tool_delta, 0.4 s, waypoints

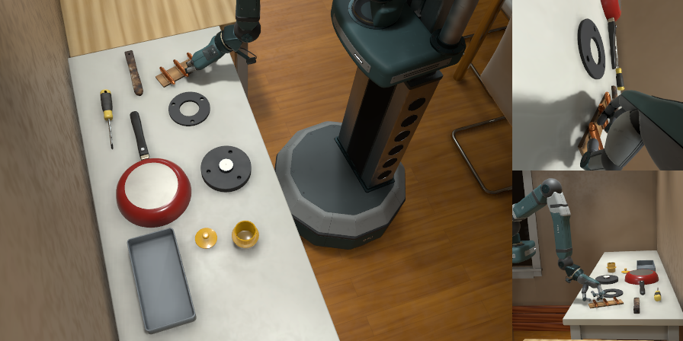R -162 1279 1120, -35 81 47, -80 0 -60, 16, tips 16 23 106, 18 66 107, 6 43 74. Base. Camera 1293, 1 87 50, 100 -2 0

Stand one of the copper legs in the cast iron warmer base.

R504500505500500500495t501504499i501497499m500500500 B500500500
